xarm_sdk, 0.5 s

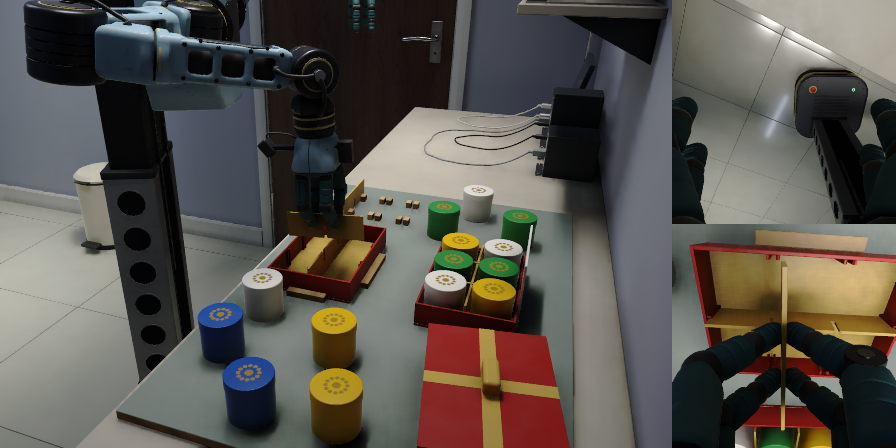R 276 -440 105, 8 -3 -100, 35 94 0, 0, tips 19 -7 130, 19 6 131, -19 6 130, -19 -7 130. L 413 298 307, 0 0 -100, 0 -100 0, 112, tips 19 66 131, 19 -66 131, -19 -66 131, -19 66 131. Base. Camera 235 -1237 475, 7 90 -43, 100 -7 0
right.set_servo_cartesian([276.0, -439.7, 105.2, 179.9, 4.9, 159.4])
right.set_gripper_position(0)
right.move_thumb(18.6, -6.6, 130.4)
right.move_index(18.6, 6.4, 130.9)
right.move_middle(-18.6, 5.7, 130.5)
right.move_ring(-18.6, -7.4, 130.3)
left.set_servo_cartesian([413.1, 297.7, 306.5, 180.0, 0.1, 0.0])
left.set_gripper_position(850)
left.move_thumb(18.6, 66.1, 131.0)
left.move_index(18.6, -66.1, 131.0)
left.move_middle(-18.6, -66.1, 131.0)
left.move_ring(-18.6, 66.1, 131.0)
base.move(0.0, 0.0, 0.0)

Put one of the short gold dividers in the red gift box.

right.set_servo_cartesian([270.8, -449.6, 100.8, 180.1, 5.1, 155.5])
right.move_thumb(18.6, 8.4, 122.4)
right.move_index(18.6, -19.0, 115.8)
right.move_middle(-18.6, -18.3, 116.2)
right.move_ring(-18.6, 14.8, 117.1)
left.set_servo_cartesian([413.3, 297.7, 306.4, 180.0, 0.0, 0.0])
base.move(-0.1, -0.1, 0.0)
